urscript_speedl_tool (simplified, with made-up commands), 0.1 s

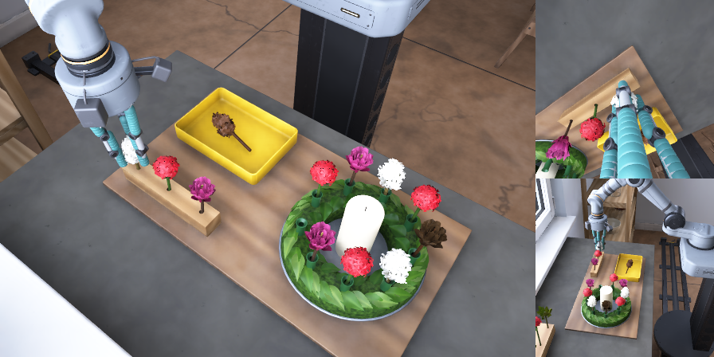R -224 596 486, 5 100 1, -87 4 49, 27. Camera 681, 1 81 59, 100 -1 0

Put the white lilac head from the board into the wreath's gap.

speedl(in_tool([0.000, 0.000, 0.000, 0.00, 0.00, 0.00]), a=5)
rq_move(208)
